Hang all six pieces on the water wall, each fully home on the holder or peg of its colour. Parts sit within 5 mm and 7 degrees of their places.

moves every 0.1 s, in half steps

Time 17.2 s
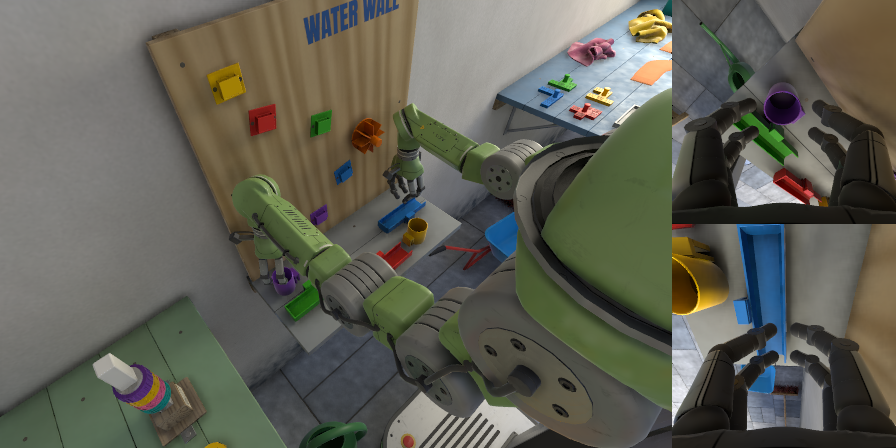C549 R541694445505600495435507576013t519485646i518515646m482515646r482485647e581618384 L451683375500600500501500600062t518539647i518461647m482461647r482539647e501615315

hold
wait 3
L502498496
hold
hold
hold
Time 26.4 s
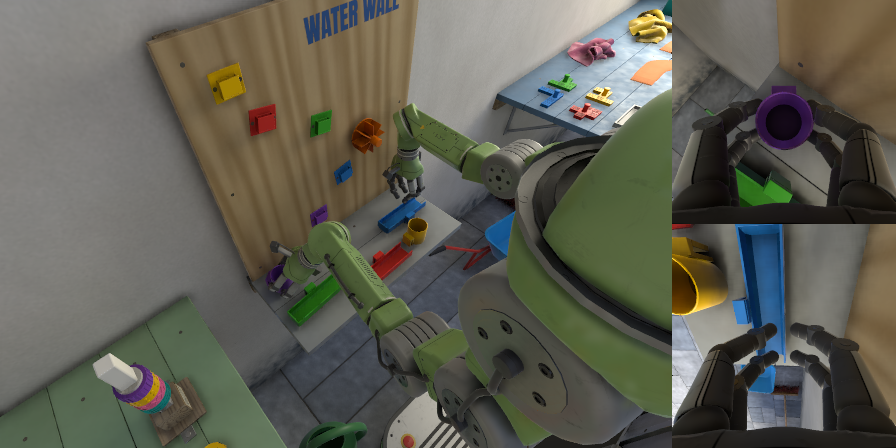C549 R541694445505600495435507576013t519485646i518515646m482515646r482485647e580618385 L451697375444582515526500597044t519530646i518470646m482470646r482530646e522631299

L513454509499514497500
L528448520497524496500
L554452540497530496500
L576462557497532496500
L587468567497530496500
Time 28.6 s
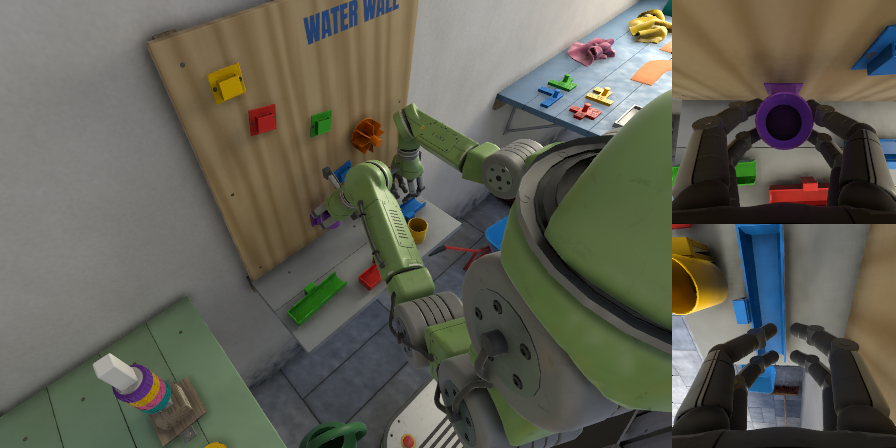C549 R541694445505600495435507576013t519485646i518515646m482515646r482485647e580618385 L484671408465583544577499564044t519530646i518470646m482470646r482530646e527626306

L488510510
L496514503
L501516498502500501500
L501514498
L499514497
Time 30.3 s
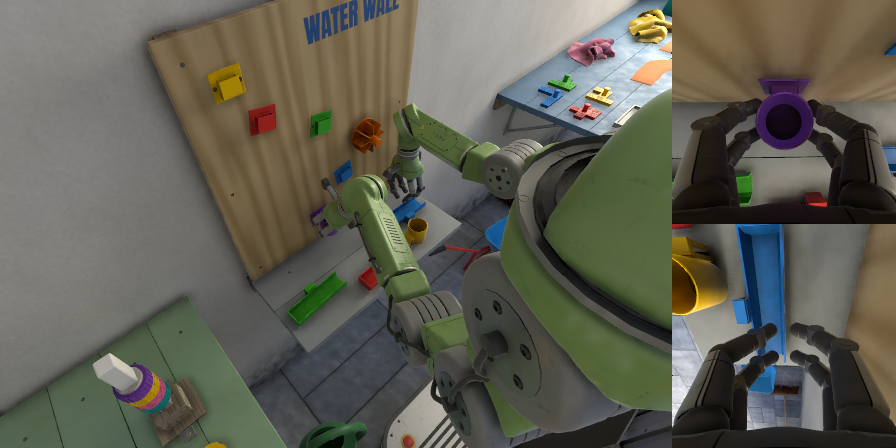C549 R541694445505600495435507576013t519485646i518515646m482515646r482485647e580618385 L483681409465582545578499563047t519531646i518469646m482468646r482532647e526627307

Lt500502500i500498500m500498500r500502500
L499496497t500506500i500495500m500495500r500505500
L499482497i500494500m500495500r500505500
L503466495
L508460484m500497500
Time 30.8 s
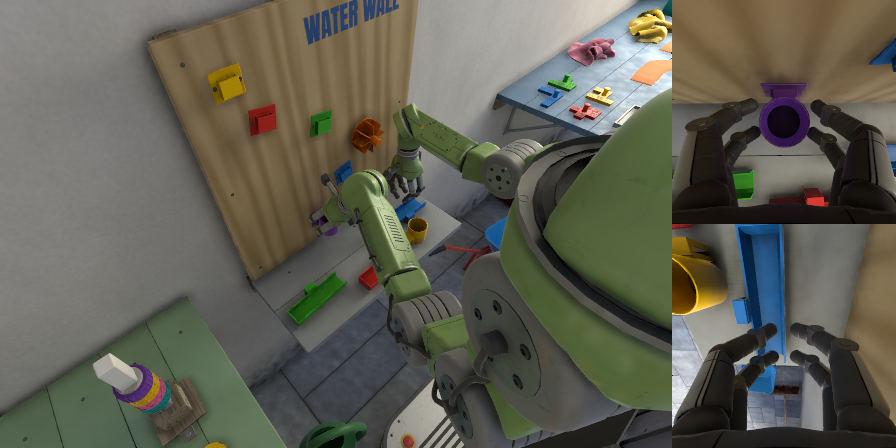C549 R541694445505600495435507576013t519485646i518515646m482515646r482485647e580618385 L484676409465582545578499563059t519537646i518463646m482463646r482537647e526627306

L513466466
L511476433497498496500
L505488401495496493500
L497498383490494485500
L491502377484492478500t500501500
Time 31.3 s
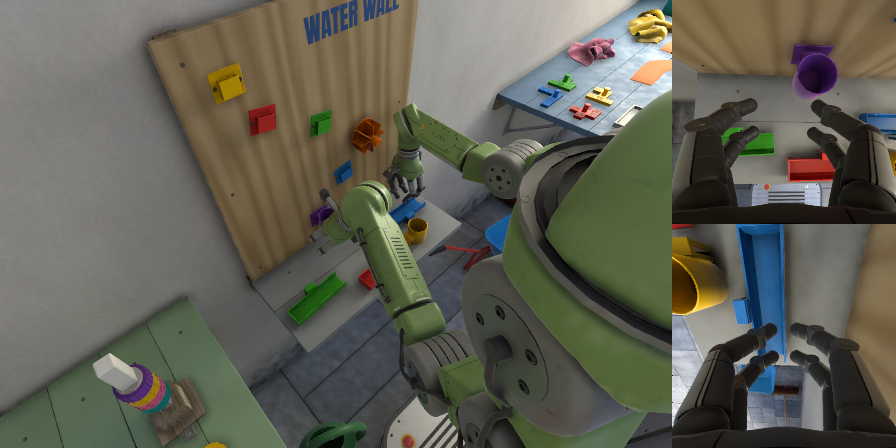C549 R541693445504600495435507576013t519485646i518515646m482515646r482485647e580618385 L485672386470587540576496565059t519537646i518462646m482462646r482538647e530629291

L487504380482488474500
L487506380480488474500
L487506380478488473500
L487506380478486473500
L487506380477486474500
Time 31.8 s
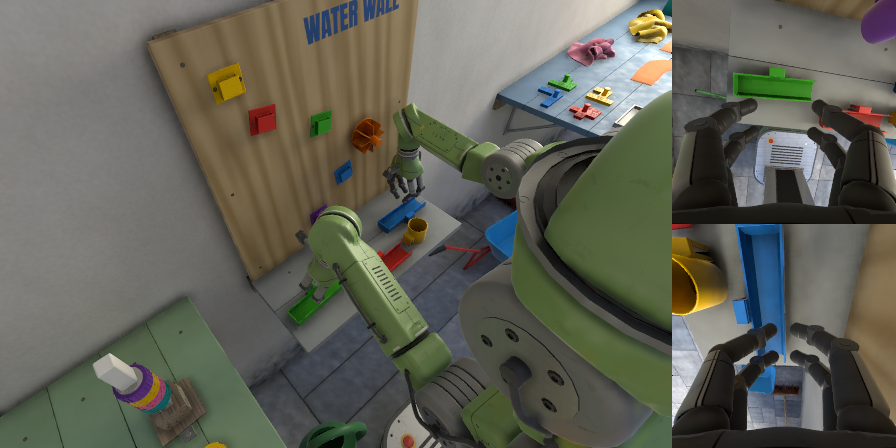C549 R541694445505600495435507576013t519485646i518515646m482515646r482485647e580618385 L483673355489597522566491574060t519538646i518462646m482462646r482538647e533627279

L485506379476486476500
L485506379475486475500
L485508379475486475500
L485508379474486477500
L487508380475486480500
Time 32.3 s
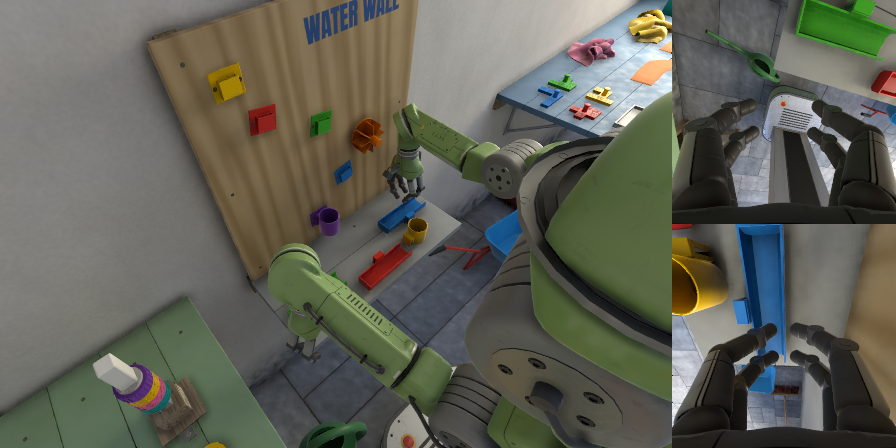C549 R541694445505600495435507576013t519485646i518515646m482515646r482485647e580618385 L480675323509600502555494583060t519538646i518462646m482462646r482538647e535622276

L490506388480490482500e500484500
L489506401484492487500e502494501
L492506426e503502499
Re499500502 L496504448e505510498
L499502472496500500500
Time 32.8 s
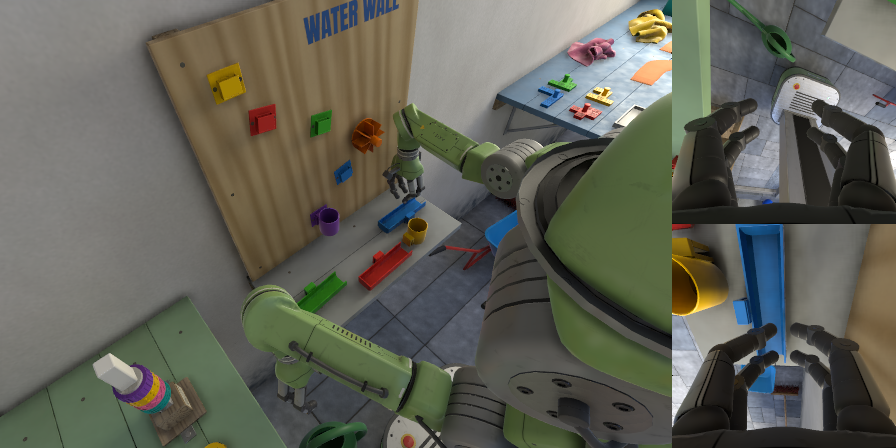C549 R541694445505600495435507576013t519485646i518515646m482515646r482485647e580618385 L478676303516598494550497586060t519538646i518462646m482462646r482538647e538621275

hold
hold
hold
R502514496
R502530496
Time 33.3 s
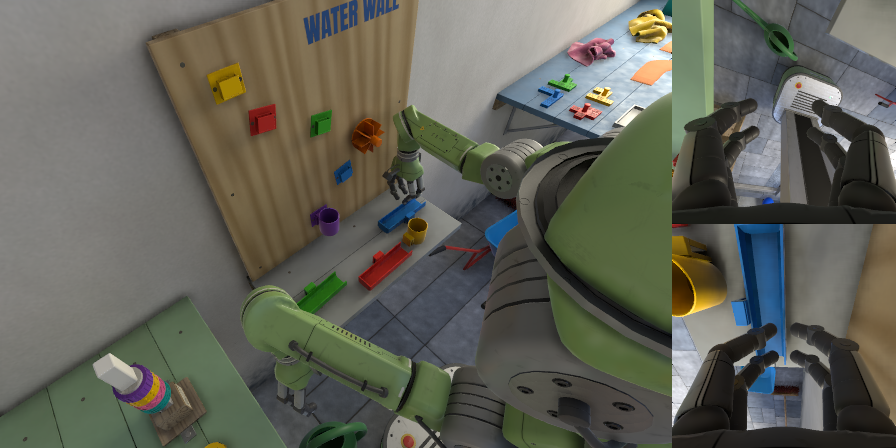C549 R541696445505600495435507576013t519485646i518515646m482515646r482485647e580618385 L478676302517598493550498586060t519538646i518462646m482462646r482538647e537621275

R502534496
R501530498
R501524498
R503518499t500502500i500498500m500498500r500503500
R501508498t500505500i500496500m500495500r500505500
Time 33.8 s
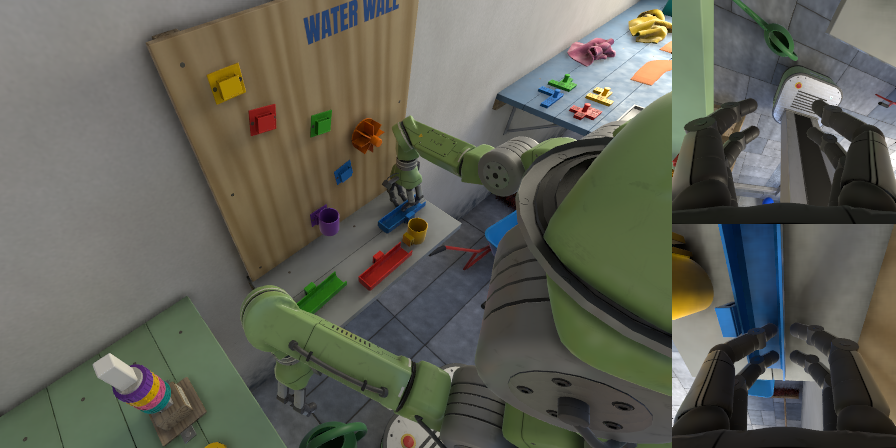C549 R541702445505600495435507576013t519486646i518515646m482514646r482486647e579618386 L478676302517598493550498586060t519538646i518462646m482462646r482538647e537621275

Rr500505500
Rt500505500i500496500m500495500r500506500
Rt500505500i500496500m500495500r500506500
Rt500505500i500496500m500495500r500505500
Rt499500500i500496500m500499500r500501499
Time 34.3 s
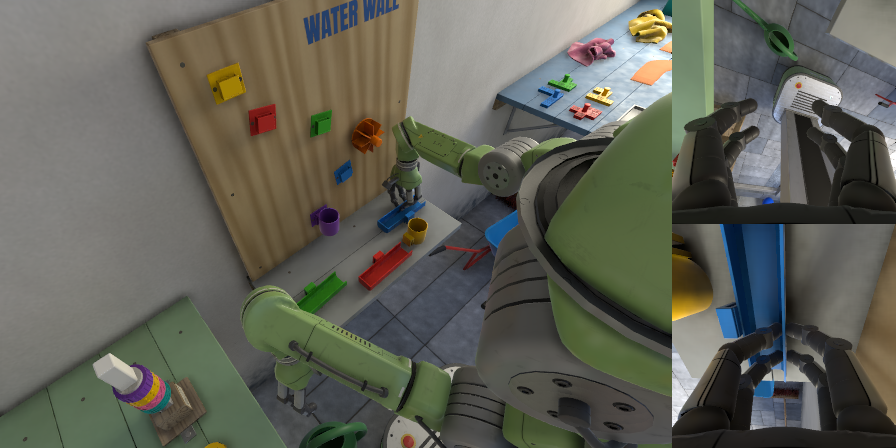C549 R541703445505600495435507576001t519493647i518509647m482509647r482493648e579618386 L478676302517598493550498586060t519538646i518462646m482462646r482538647e537621275

Rt500506497i500491496m500489495r500511495
R503500499t500519489i500473484m500471483r500529482
Rt500530479i500461469m500459468r500542467
R501496498t500532477i500458466m500456464r500545463
R501480498t500531478m500457465
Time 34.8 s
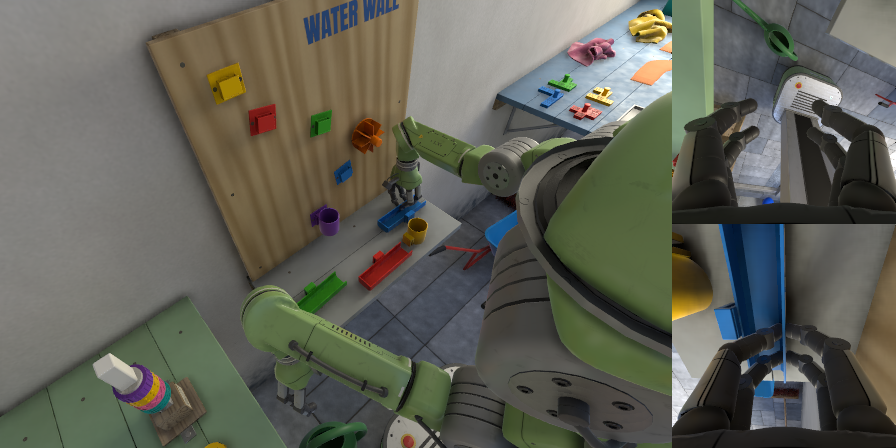C549 R541703445505600495436507576000t519495645i518507645m482507646r482495646e579618386 L478676302517598493550498586060t519538646i518462646m482462646r482538647e537621275

R500460496i500459467r500543464
R499434488
R497416476500496500500
R490408456500476500500
R484412437500452500500
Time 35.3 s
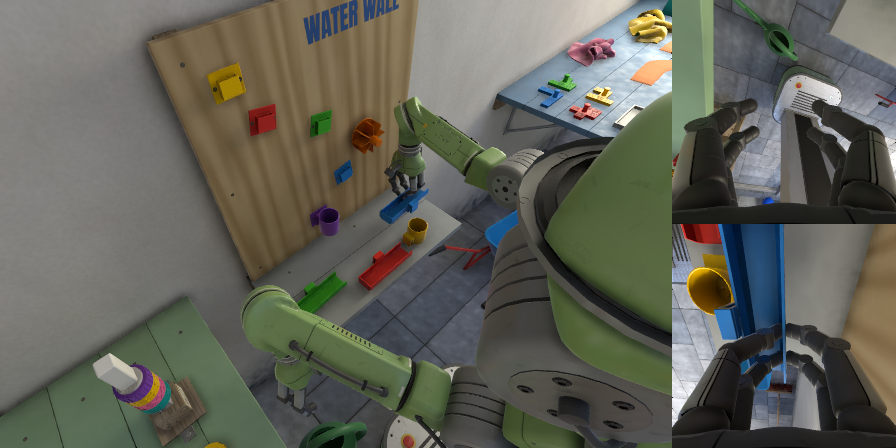C549 R540683438504600496427506568000t519495645i518507645m482507646r482495646e582620379 L478676302517598493550498586060t519538646i518462646m482462646r482538647e537621275

R480426431500432500500
R477440429500422500500
R475450432500416500500
R471458435498412499500
R469464438499410497500
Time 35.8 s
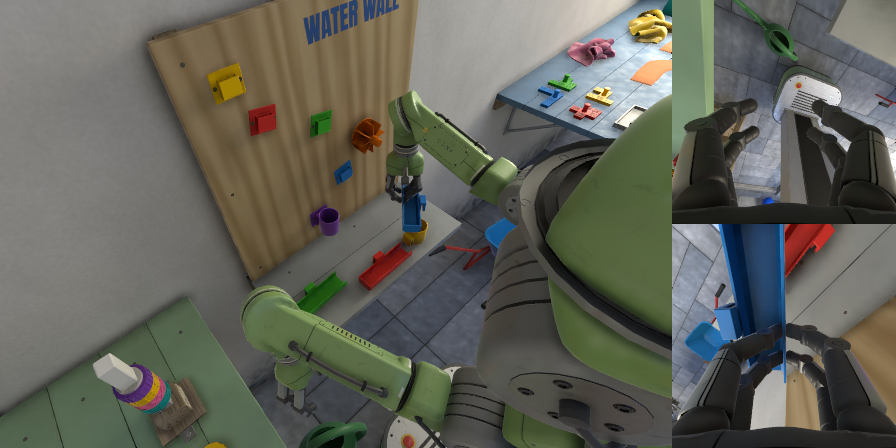C549 R533669421505600501400505501000t519495645i518507645m482507646r482495646e584620367 L478676302517598493550498586060t519538646i518462646m482462646r482538647e537621275

R468468442500410496500e494476472 Le500502500
R466472445500410496500
R464474453498410495500
R463480460499408493500
R459480467499408493500
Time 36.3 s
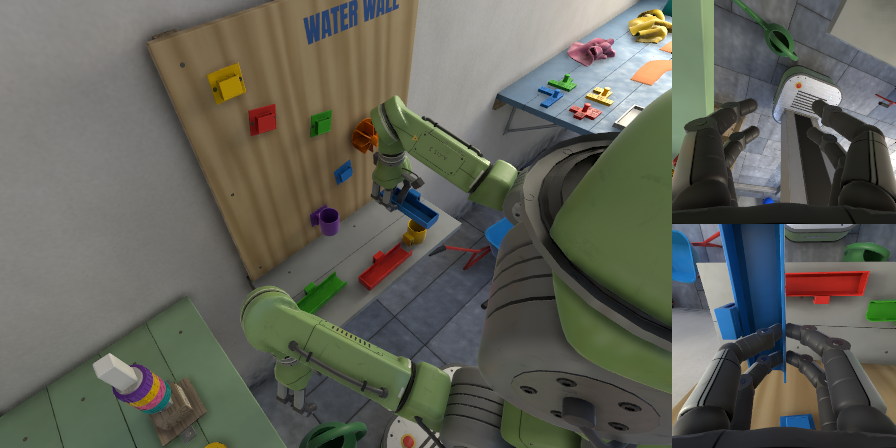C549 R523663408507600507433510427000t519495645i518507645m482507646r482495646e582614361 L478677302517598493550498586060t519538646i518462646m482462646r482538647e537622275

R460482474499408493500
R458482482499410493500
R456486490498408490500
R455486499499408488500
R455486508499408488500
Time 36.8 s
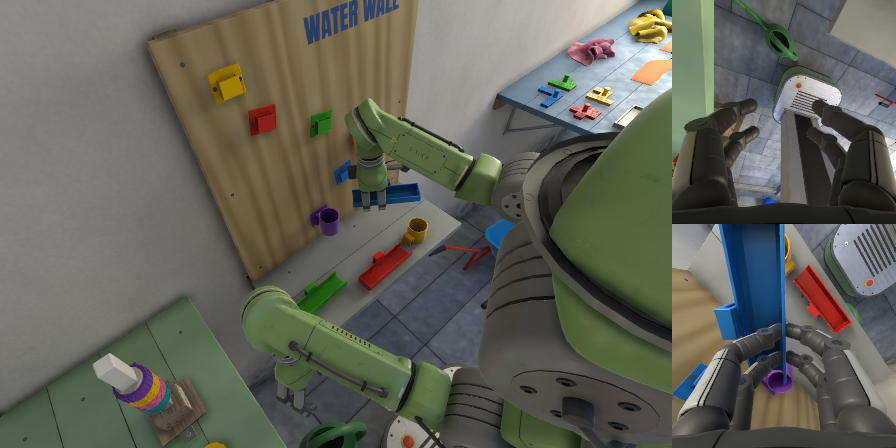C549 R513659405508599512502512401000t519495645i518507645m482507646r482495646e574608360 L478677302517598493550498586060t519538646i518462646m482462646r482538647e537622275

R458486516499410488500
R465486520499416488500
R475482516498428490500
R485472508499456493500
R494466499501482498500
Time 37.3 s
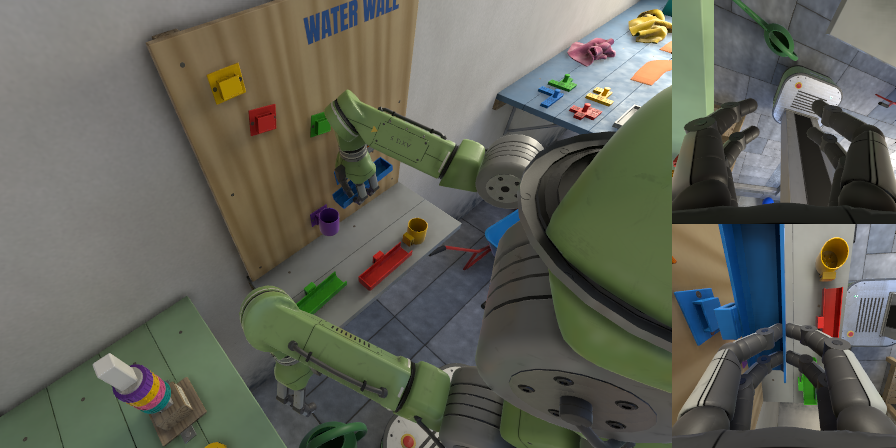C549 R504655409509598516565507424000t519495645i518507645m482507646r482495646e566600363 L478677302517598493550498586060t519538646i518462646m482462646r482538647e537622275

R500476496e498482499 Le497502501
hold
R503498499500500500500
hold
R501498503
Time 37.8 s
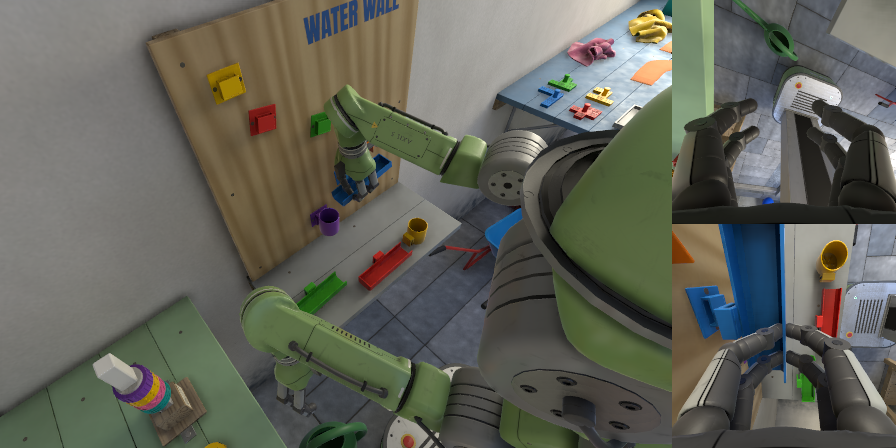C549 R503652409508598517566507425000t519495645i518507645m482507646r482495646e566598363 L478677302517598493550498586060t519538646i518462646m482462646r482538647e537622275

R493498512
R483498523500500500500
R476498528
R476500528
R484504521
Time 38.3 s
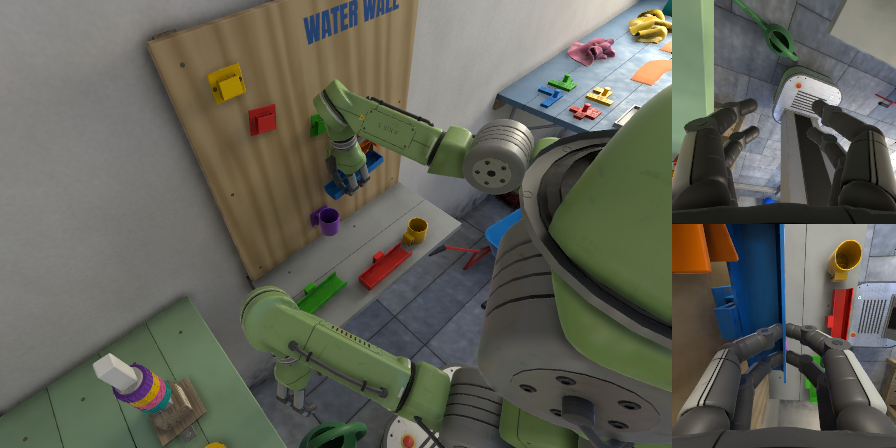C549 R498652415509598516566506425000t519495645i518507645m482507646r482495646e561595367 L478677302517598493550498586060t519538646i518462646m482462646r482538647e537622275

R496508512
R503512504
R505512503
R505514503
R504516502
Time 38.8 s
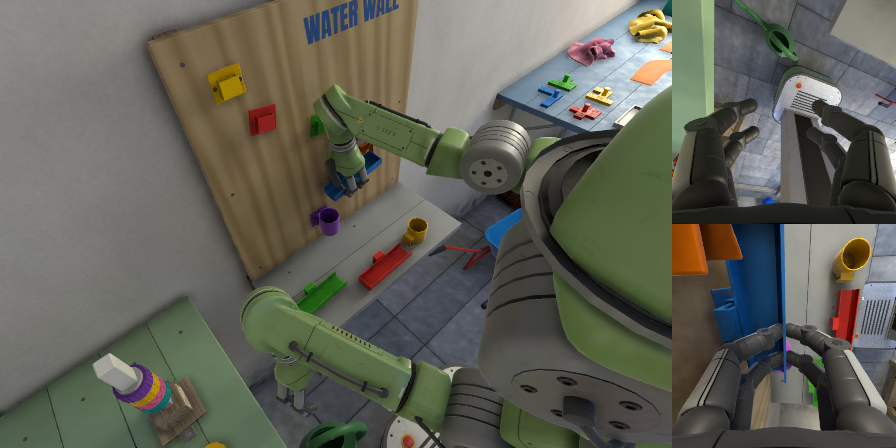C549 R498656417509598517566507425000t519495645i518507645m482507646r482495646e560596368 L478676302517598493550498586060t519538646i518462646m482462646r482538647e537622275

hold
hold
R503498499
hold
R503500499
R504512500
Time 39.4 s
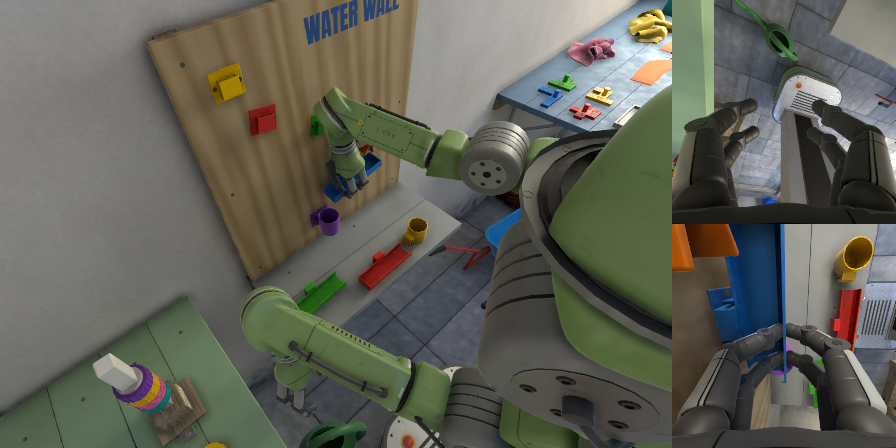C549 R498657417509598517566507425000t519495645i518507645m482507646r482495646e560597368 L478677302517598493550498586060t519538646i518462646m482462646r482538647e537622275

R506522501t500523486i500466478m500465476r500535476
R506520501t500508496i500487494m500486494r500513494
R504510500t500499500i500501500m500500501r500500501
Rt500499500i500501500m500501500r500499500
Rt500499499i500501499m500501499r500499499
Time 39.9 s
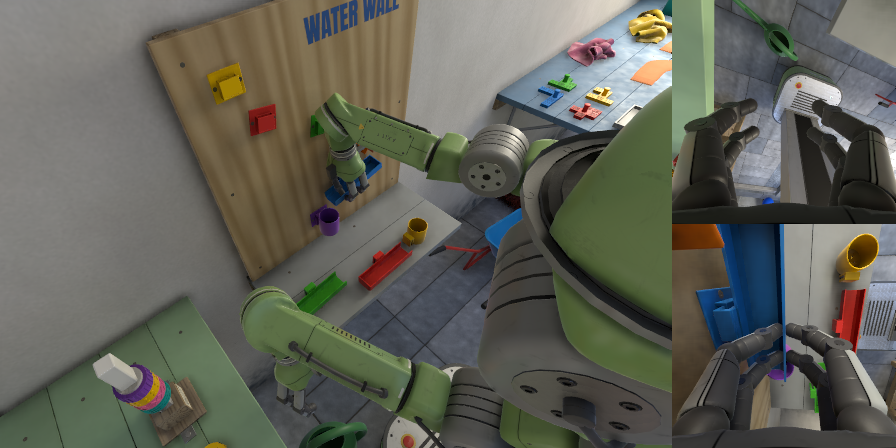C549 R498660417508598517566507425000t519493646i518509646m482509647r482492647e560599369 L478676302517598493550498586060t519538646i518462646m482462646r482538647e537622275

R504504500498500499500t500499500i500502500m500502499r500499499
R503500499t500495500i500505500m500505499r500494499
R502484496t500493501i500506501m500506500r500493500
R500468491i500504501
R505462482499498502500
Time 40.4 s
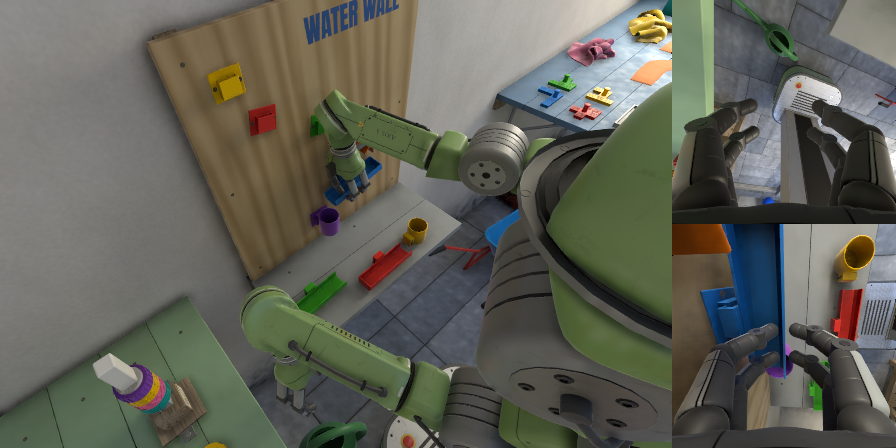C549 R498658417509598516566506425012t519486646i518514646m482514646r482486646e560597368 L478677302517598493550498586060t519538646i518462646m482462646r482538647e537622275

R510468469
R504494441498498504500
R494524413495498504500
R482544398494498506500
R474552396494498506500
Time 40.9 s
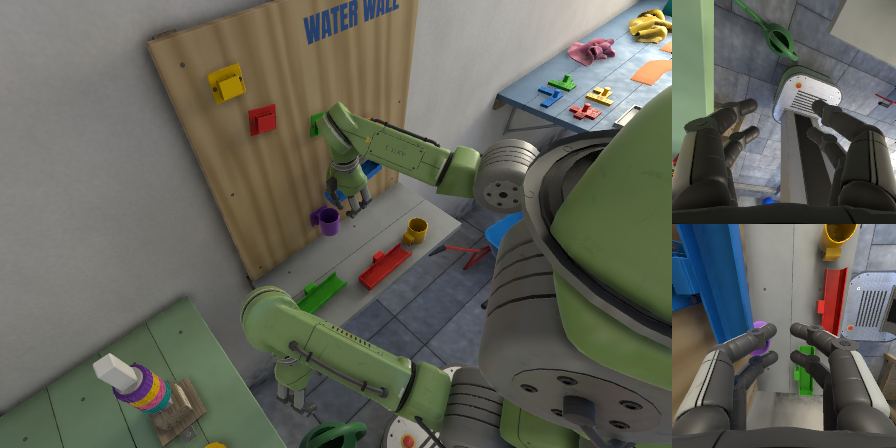C549 R497659399505599514568507427014t519485646i518515646m482515646r482485646e565602360 L478676302517598493550498586060t519538646i518462646m482462646r482538647e537622275

R469556397495498504500
R467558401495498504500
R464560402495498504500
R462560405494500506500
R459562408494500506500
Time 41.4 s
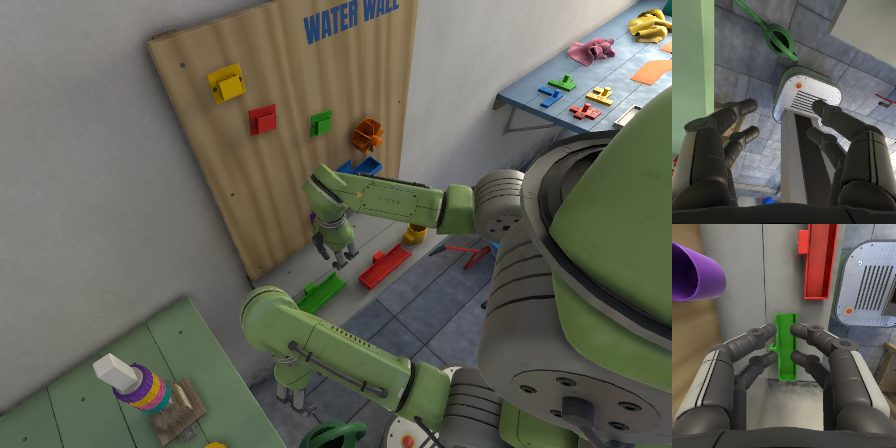C549 R487675373501599510568506427014t519485646i518515646m482515646r482485646e562609350 L478677302517598493550498586060t519538646i518462646m482462646r482538647e537622275

R457564411494498506500
R455560426496498507500
R457556445495498509500
R469546470494498508500
R481532490
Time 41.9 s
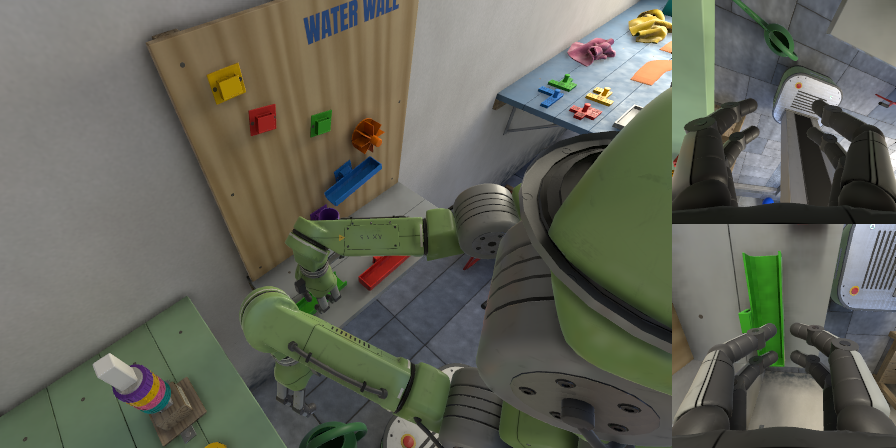C549 R476691355497600506569506428014t519485646i518515646m482515646r482485646e553610345 L478677302517598493550498586060t519538646i518462646m482462646r482538647e537622275

R493516501
hold
hold
hold
hold
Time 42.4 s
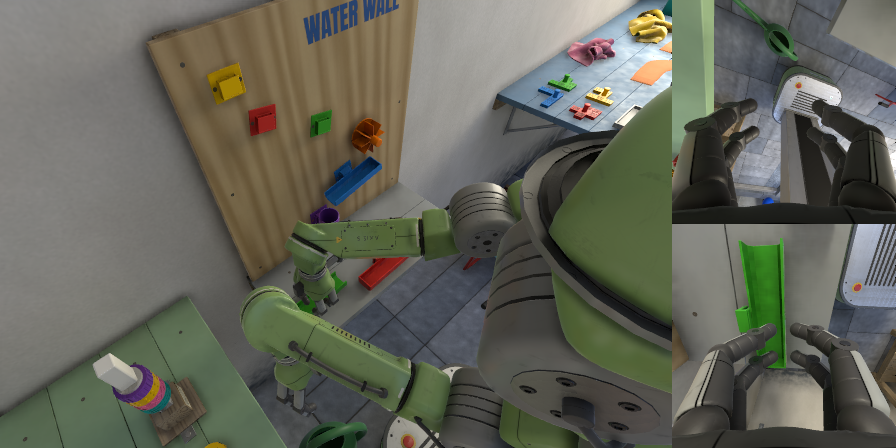C549 R475693355496600505569507428014t519485646i518515646m482515646r482485646e552610345 L478677302517598493550498586060t519538646i518462646m482462646r482538647e537622275

hold
R501498503
hold
hold
hold
R504514500
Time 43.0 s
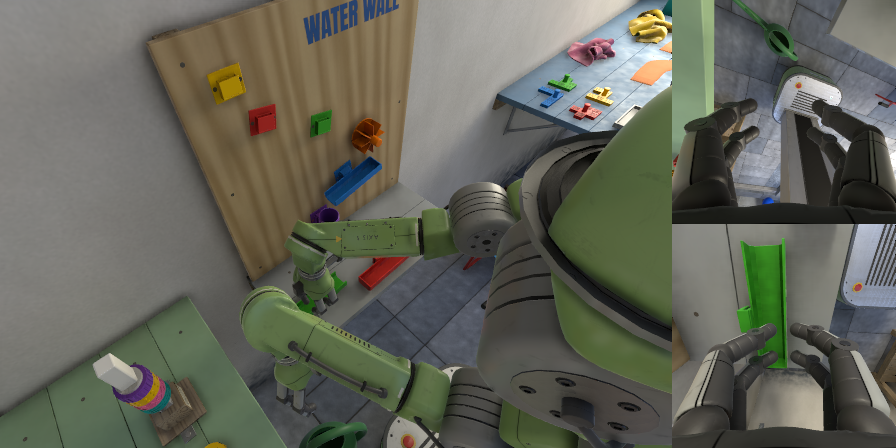C549 R475693356496600505569507428014t519485646i518515646m482515646r482485646e552610345 L478677302517598493550498586060t519538646i518462646m482462646r482538647e537622275

R504530502
R504536502499500502500
R502530501
R503526499
R503518499t500502500i500498500m500498500r500502500
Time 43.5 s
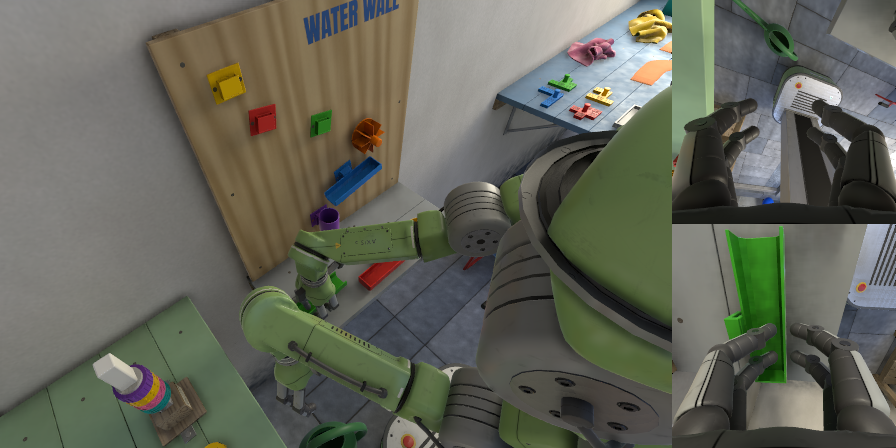C549 R475701356495600505569507428014t519485646i518515646m482515646r482485646e549610346 L478677302517598493550498586060t519538646i518462646m482462646r482538647e537622275

R503510499t500504500i500495500m500496500r500504500
Rt500504500r500504500
Rt500504500i500495500m500496500r500505500
Rt500504500i500495500m500496500r500505500
Rt500504500i500495500m500496500r500505500
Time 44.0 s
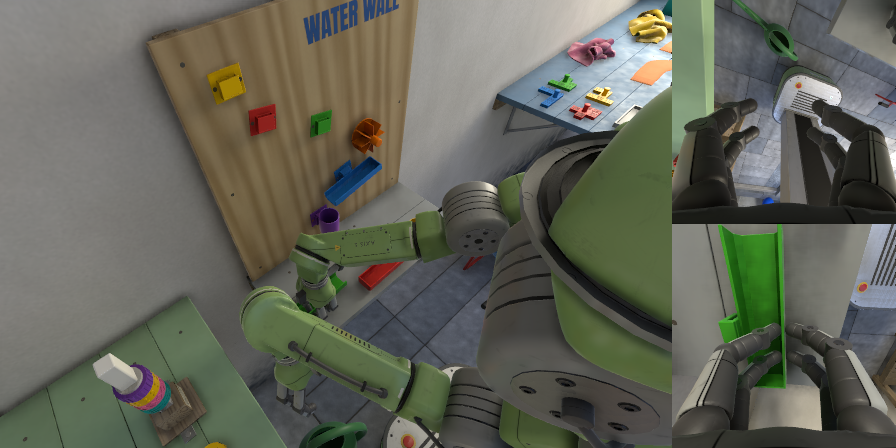C549 R475703356495600505569507428003t519490646i518509647m482511646r482489646e549610346 L478677302517598493550498586060t519538646i518462646m482462646r482538647e537622275

Rt500504500i500495500m500496500r500505500
Rt500499500i500500499m500496500r500501500
Rt500507497i500489495m500491496r500510496
Rt500520489i500471482m500473484r500528483
Rt500531479i500458468m500461469r500541467
Rt500532477i500456464m500458466r500543464
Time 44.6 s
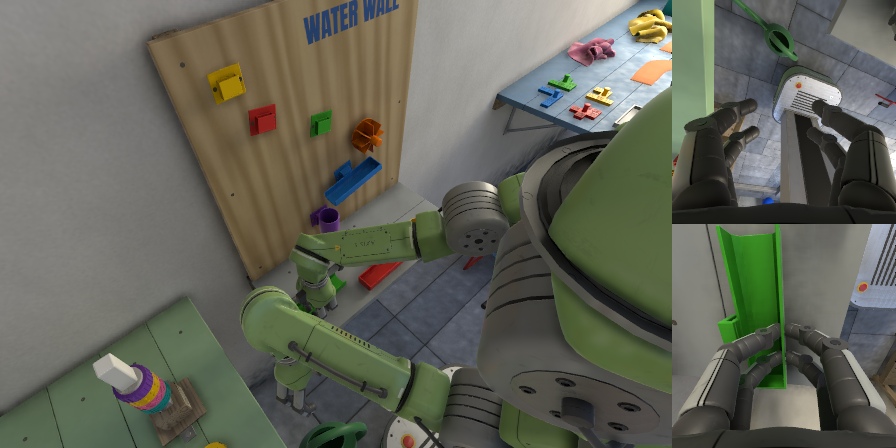C549 R475703356495600505569507428000t519493646i518506646m482507646r482494646e549610346 L478677302517598493550498586060t519538646i518462646m482462646r482538647e537622275

R503494499t500531478
R503482499m500459467r500542466
R504464502
R510440512
R514416525
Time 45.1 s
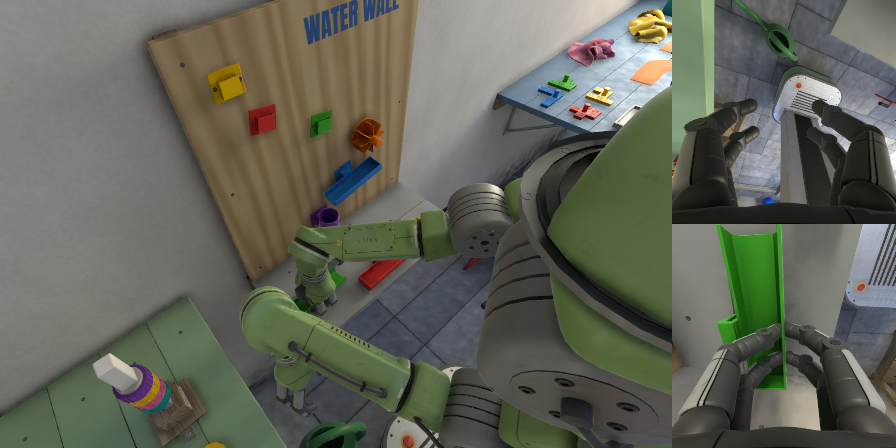C549 R475698356495600505569507428000t519494645i518506646m482506645r482494645e553611346 L478677302517598493550498586060t519538646i518462646m482462646r482538647e537622275

R521400541499500502500
R526390553496502503500
R530388559495502504500
R530386563495502504500
R531388564495502504500
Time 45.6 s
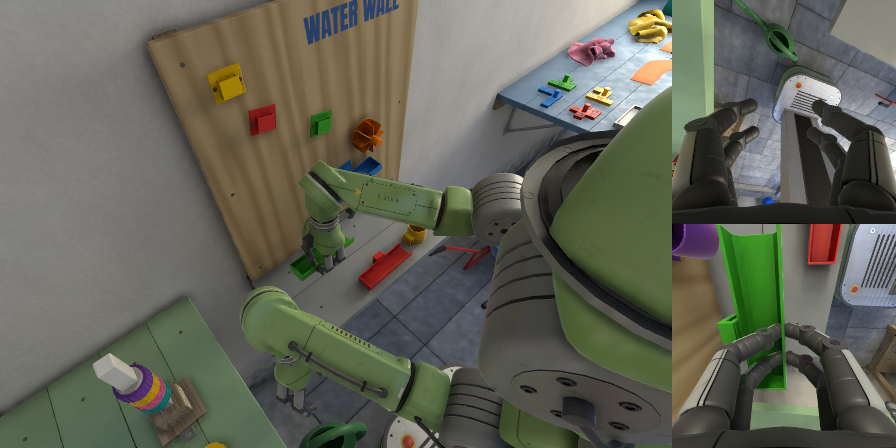C549 R481668370490600502568508427000t519494645i518506646m482506645r482494645e562609351 L478677302517598493550498586060t519538646i518462646m482462646r482538647e537622275

R530388563495502504500
R532388563494502503500
R531388564494504503500
R531386564495504504500
R531388564495502504500
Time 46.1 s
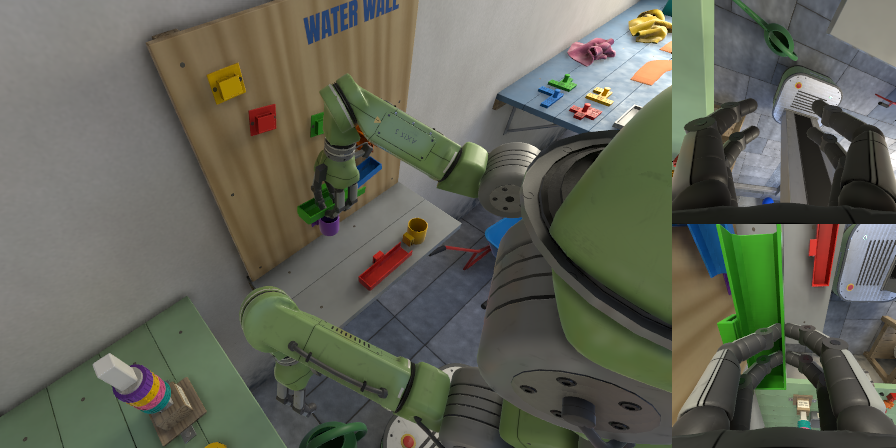C549 R489638387485599497566508425000t519494645i518506646m482506645r482494645e565599359 L478677302517598493550498586060t519538646i518462646m482462646r482538647e537622275

R531386564495502504500
R531388562495502504500
R528396554
R524406544
R515428526
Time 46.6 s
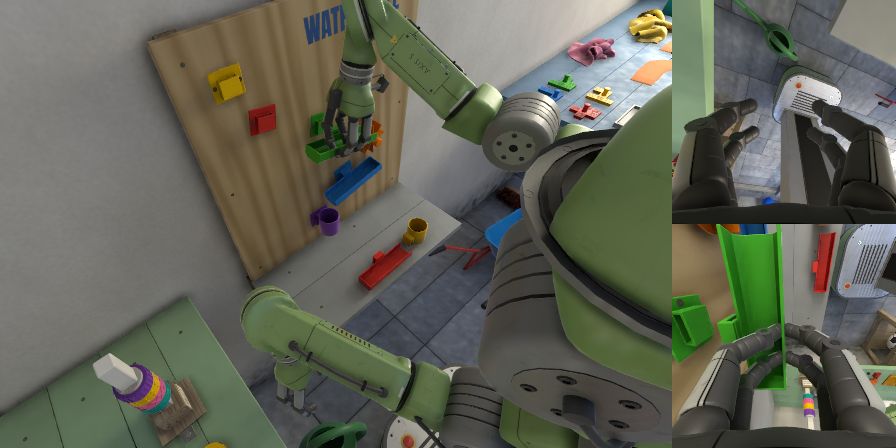C549 R495613401482598494564507424000t519494645i518506646m482506645r482494645e566581368 L478677302517598493550498586060t519538646i518462646m482462646r482538647e537622275

R510450510
R506474501
hold
hold
hold
hold
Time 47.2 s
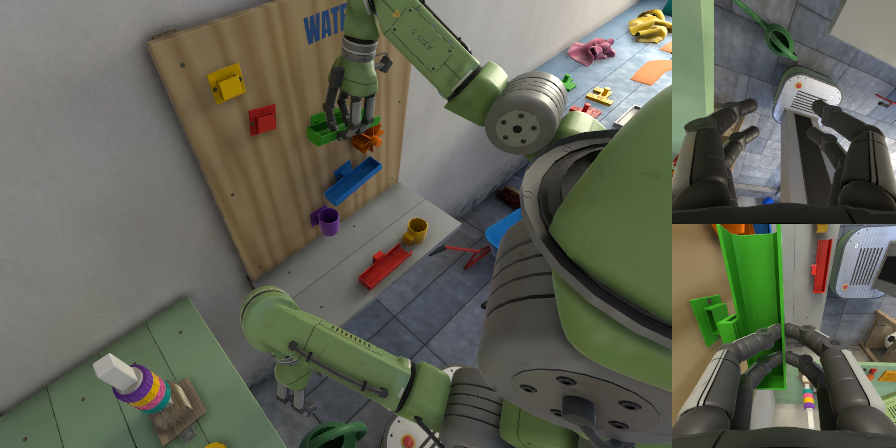C549 R496604403482598494565507424000t519494645i518506646m482506645r482494645e566576369 L478677302517598493550498586060t519538646i518462646m482462646r482538647e537622275

hold
hold
R504500497
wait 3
R492492514496500498500
R483486527495500497500
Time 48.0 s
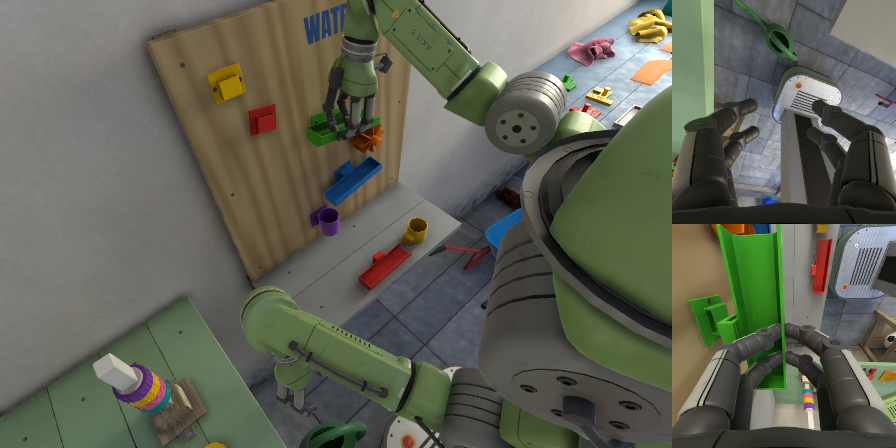C549 R496604404483598494565506424000t519494645i518506646m482506645r482494645e565575370 L478676302517598493550498586060t519538646i518462646m482462646r482538647e537622275

R478488533496500495500
R478498529497502496500
R485506519
R494514506
R498516499
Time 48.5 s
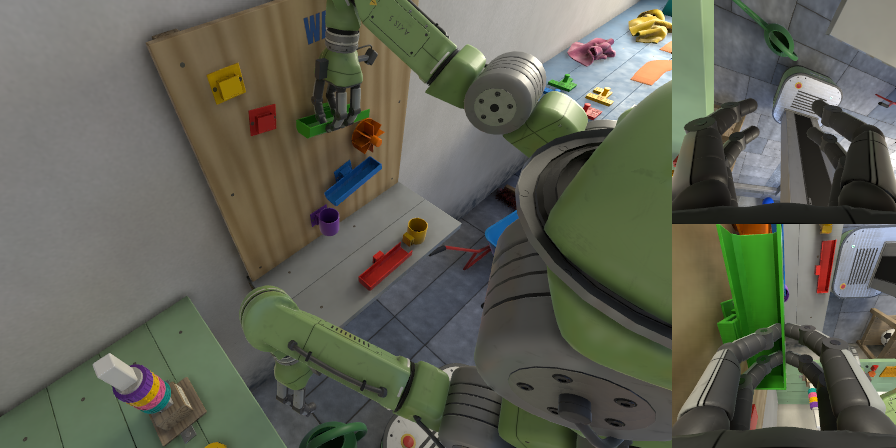C549 R490604410486599491564502423000t519494645i518506646m482506645r482494645e559572375 L478677302517598493550498586060t519538646i518462646m482462646r482538647e538622275

R500516496
R501516498
R501516498
R501512498
hold
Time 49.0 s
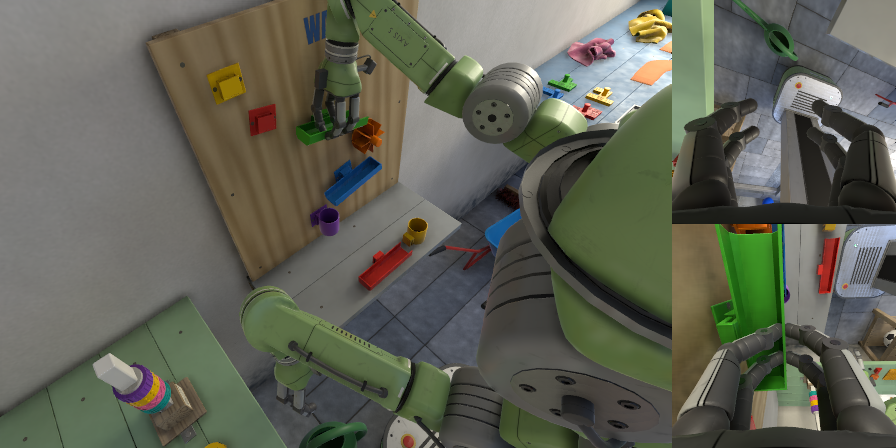C549 R490609410485599491564503423000t519494645i518506646m482506645r482494645e558575375 L478677302517598493550498586060t519538646i518462646m482462646r482538647e537622275

hold
hold
hold
R501512498
R498526495t500524485i500465475m500467477r500534476
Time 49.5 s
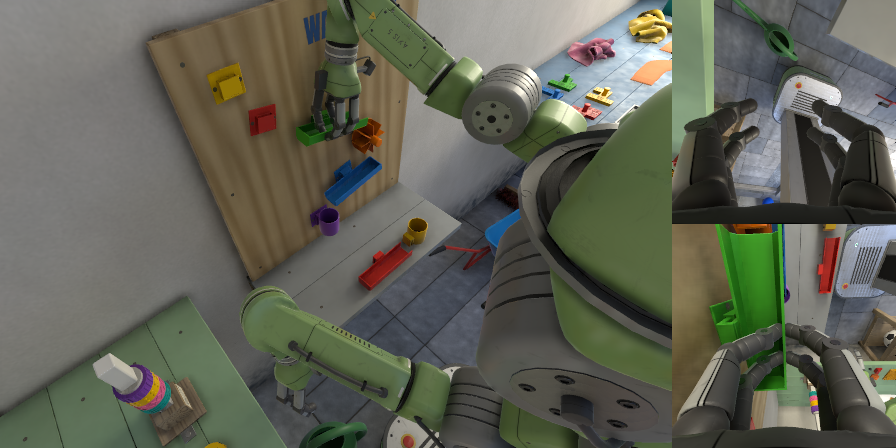C549 R490610410485599491564503423000t519494645i518506646m482506645r482494645e558576375 L478677302517598493550498586060t519538646i518462646m482462646r482538647e538622275

R500524496t500508496i500486494m500487494r500513494
R502510496t500499500i500500501m500500501r500500501
R504502497t500499500i500501500m500501500r500499500
Rt500499499i500501499m500501499r500499499
Rt500499499i500502499m500502499r500499499
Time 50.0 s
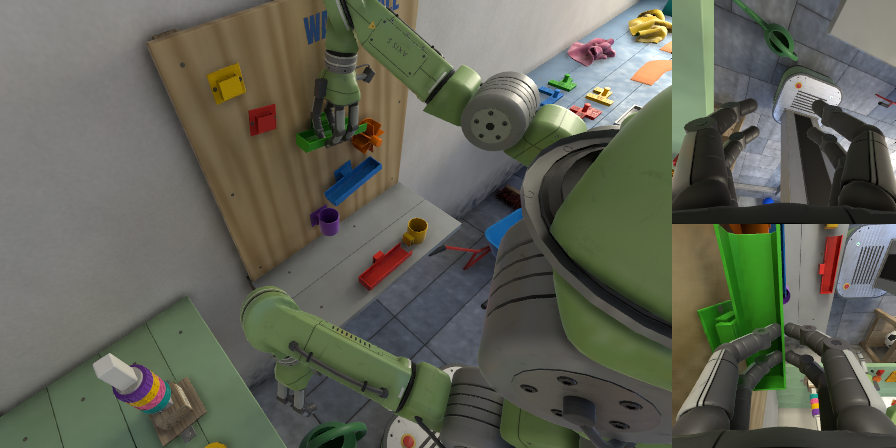C549 R489613409485599492564503423001t519491646i518508646m482508646r482491646e558579375 L478677302517598493550498586060t519538646i518462646m482462646r482538647e537622275

R503500499t500496500i500507500m500505500r500496500
R504484500t500494501i500507500m500506501r500494500
R510466498
R523462487500506500500t500498501
R536476471501516498500r500499501
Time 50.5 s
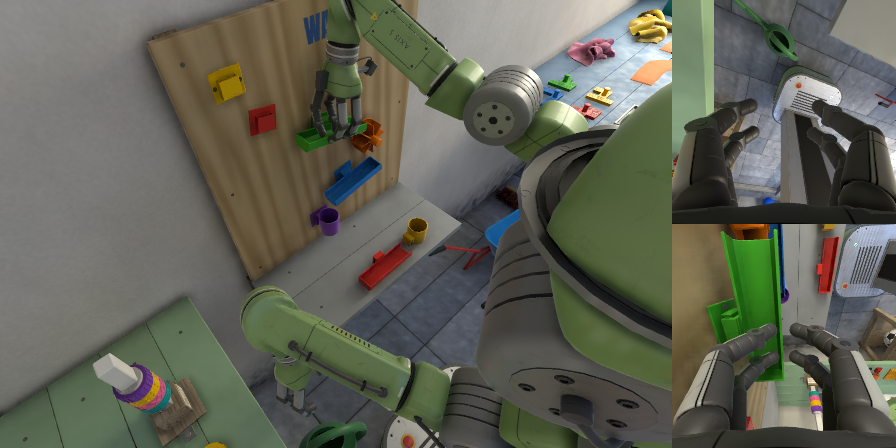C549 R490609409485599491564503423013t519485646i518514646m482514646r482486646e560576374 L478677302517598493550498586060t519538646i518462646m482462646r482538647e537622275

R553512451504526497500
R566550436505532496500i500500501
R568584436504530493500e569570439
R563602445503526495500
R555616457503520495500
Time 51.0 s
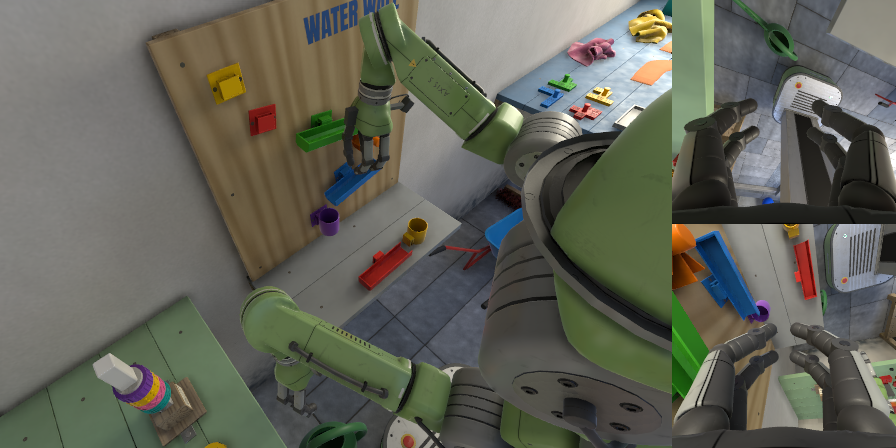C549 R506622395487599499542505409014t519485647i518515647m482514646r482485647e576591360 L478676302517598493550498586060t519538646i518462646m482462646r482538647e537622275

R549622463503512495500
R545624467501506494500
R540624472501502494500
R538626475503496495500
R535628478504490497500
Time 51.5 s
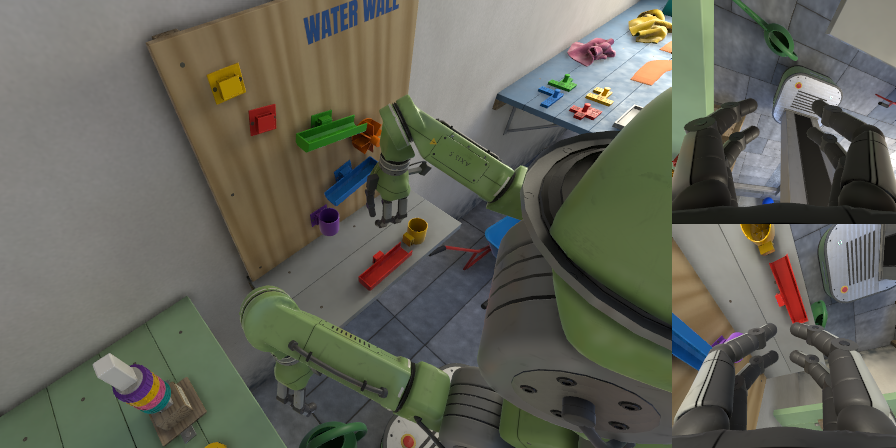C549 R518655387492600502537505407014t519485647i518515647m482514646r482485647e589612351 L478677302517598493550498586060t519538646i518462646m482462646r482538647e537622275

R534628479504484497500
R532626483505478496500
R524616488505470496500
R520600492505464496500
R512570495504468497500
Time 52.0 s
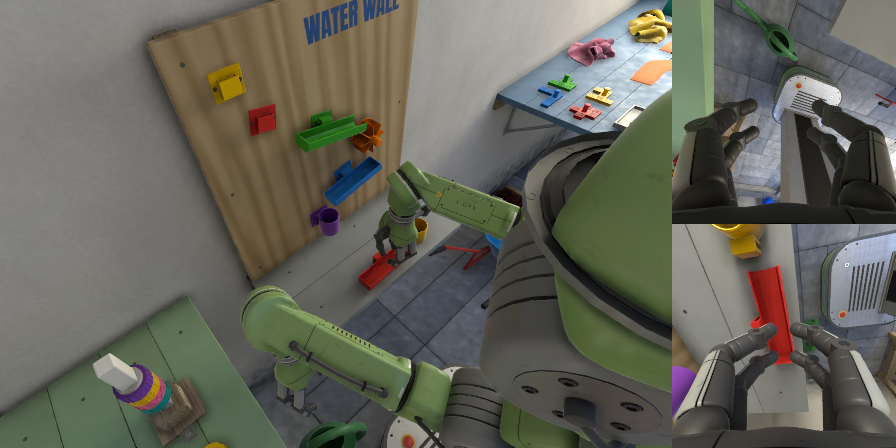C549 R525687383495600504558506418014t519485647i518515647m482514646r482485647e597624347 L478676302517598493550498586060t519538646i518462646m482462646r482538647e537622275

R506544497503474499500
R504520497503484499500
hold
hold
hold
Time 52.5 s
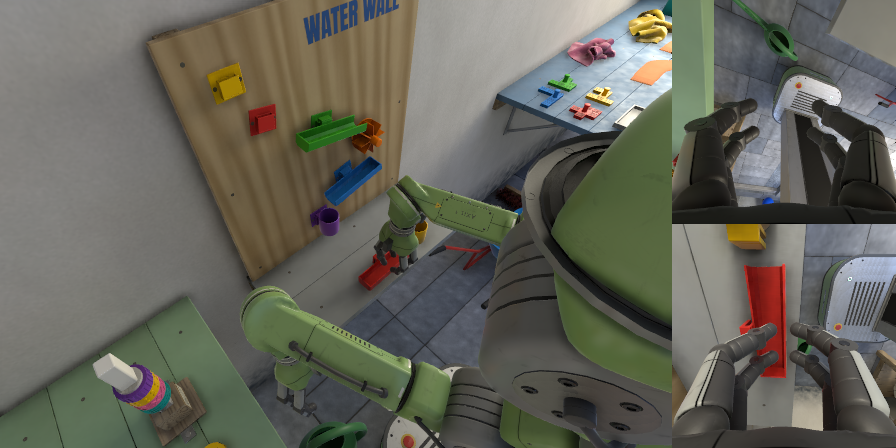C549 R525693383496600505567507426014t519485647i518515647m482514646r482485647e597625346 L478676302517598493550498586060t519538646i518462646m482462646r482538647e537622275

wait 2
R500514500
R500530500
R500534500
R500532500
R500526500
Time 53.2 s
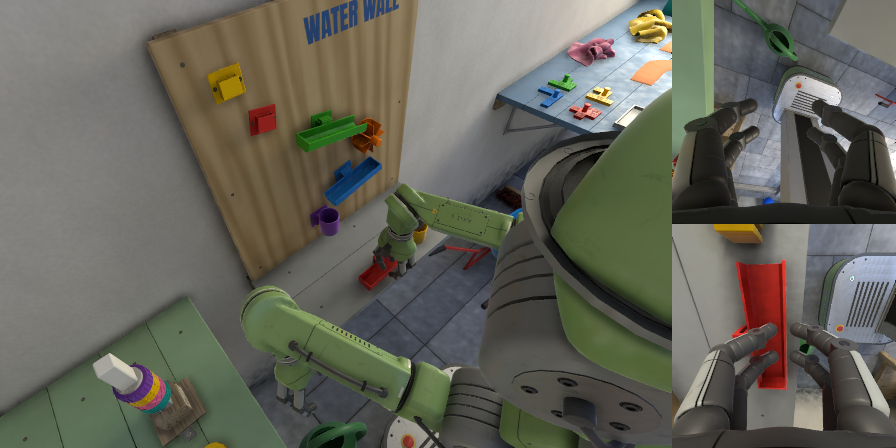C549 R525699383496600505567506426014t519485647i518515647m482514646r482485647e596626347 L478677302517598493550498586060t519538646i518462646m482462646r482538647e537622275

R503518499t500503500i500496500m500498501r500503500
R504508497t500505500i500494500m500496501r500506500
Rt500505500i500494500m500495500
R501500498t500505500i500494500m500494500r500506500
Rt500505500i500494500m500494500r500506500
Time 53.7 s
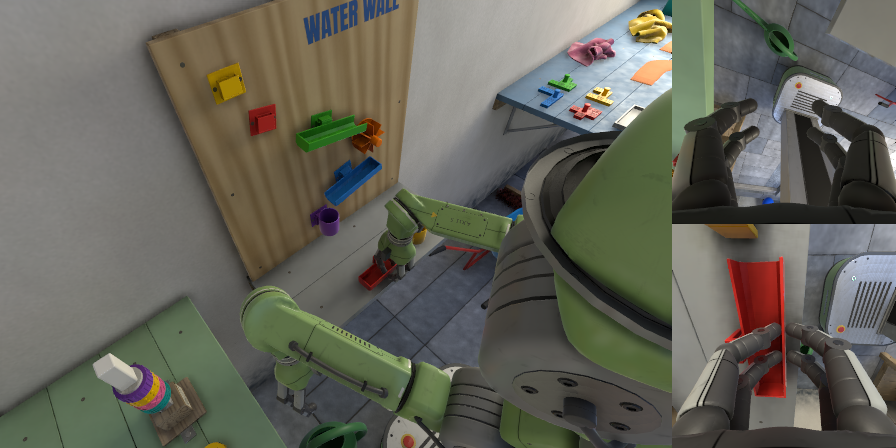C549 R525703383496600505567507426002t519491647i518509647m482510647r482491647e596627347 L478676302517598493550498586060t519538646i518462646m482462646r482538647e537622275

Rt500505500i500498500m500494500
Rt500512493i500481489m500482490r500518490
Rt500524485i500464475m500466476r500534476
R502496501t500532476i500455461m500456462r500544462
R502480501i500456463m500458464r500543464
